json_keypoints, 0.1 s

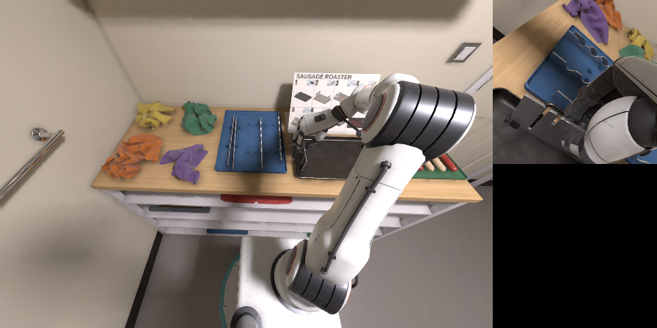R 569 -75 940, 6 6 -100, -3 100 5, 0, tips 21 56 176, 34 77 178, 8 76 178, -15 60 80, -31 60 72. Base. Head 3 53. Camera 16 160 1535, 60 3 -80, 5 -100 0
{"arm": {"points": [562.3, -82.1, 1059.7, 569.6, -85.3, 939.5, 569.0, -65.4, 940.6], "thumb": [20.8, 56.2, 176.4], "index": [33.7, 76.6, 177.8], "middle": [8.4, 76.2, 177.9], "ring": [-14.5, 60.3, 79.6], "little": [-31.3, 59.7, 72.2]}, "base": [0.0, 0.0, 0.000], "head": [0.051, 0.926]}

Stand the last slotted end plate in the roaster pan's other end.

{"arm": {"points": [566.8, -82.0, 1054.2, 570.6, -85.4, 933.9, 570.1, -65.4, 935.0], "thumb": [23.1, 69.7, 172.1], "index": [32.4, 69.6, 175.1], "middle": [7.9, 68.8, 174.3], "ring": [-14.8, 60.7, 79.2], "little": [-30.4, 59.0, 72.0]}}
